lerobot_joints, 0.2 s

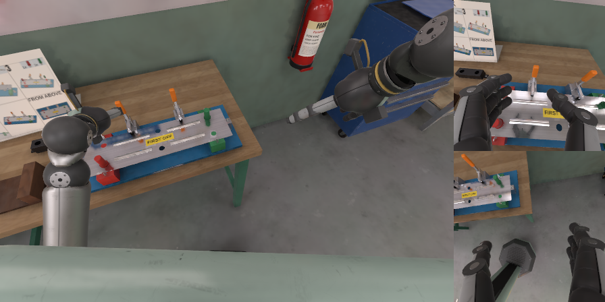R joints 121 64 -94 138 -77 9 -121, 453 -207 365, 37 23 -90, 34 -93 -10, 126, tips 0 -75 145, 23 74 147, 0 74 147, -23 74 147. L joints -6 17 11 138 -2 -81 114, 529 390 263, 77 31 -56, 38 -92 1, 59, tips 0 39 145, 23 -38 146, 0 -38 147, -23 -38 147. Torso joints 811. Base. Camera 123 2 704, 54 2 -84, 3 -100 0
{"right_j1.pos": 121.1, "right_j2.pos": 64.4, "right_j3.pos": -93.7, "right_j4.pos": 138.0, "right_j5.pos": -77.1, "right_j6.pos": 9.3, "right_j7.pos": -121.2, "right_grip.pos": 100, "right_thumb_x.pos": 0.0, "right_thumb_y.pos": -75.3, "right_thumb_z.pos": 145.1, "right_index_x.pos": 23.0, "right_index_y.pos": 73.6, "right_index_z.pos": 146.7, "right_middle_x.pos": 0.0, "right_middle_y.pos": 73.6, "right_middle_z.pos": 146.7, "right_ring_x.pos": -23.0, "right_ring_y.pos": 73.6, "right_ring_z.pos": 146.7, "left_j1.pos": -6.5, "left_j2.pos": 16.9, "left_j3.pos": 11.4, "left_j4.pos": 138.2, "left_j5.pos": -2.0, "left_j6.pos": -80.8, "left_j7.pos": 113.9, "left_grip.pos": 47, "left_thumb_x.pos": 0.0, "left_thumb_y.pos": 39.4, "left_thumb_z.pos": 144.7, "left_index_x.pos": 23.0, "left_index_y.pos": -37.5, "left_index_z.pos": 146.4, "left_middle_x.pos": 0.0, "left_middle_y.pos": -37.8, "left_middle_z.pos": 146.8, "left_ring_x.pos": -23.0, "left_ring_y.pos": -37.6, "left_ring_z.pos": 146.5, "t1.pos": 811.1, "forward.pos": 0.0, "left.pos": 0.0, "turn_left.pos": 0.0}

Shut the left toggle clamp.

{"done": true}
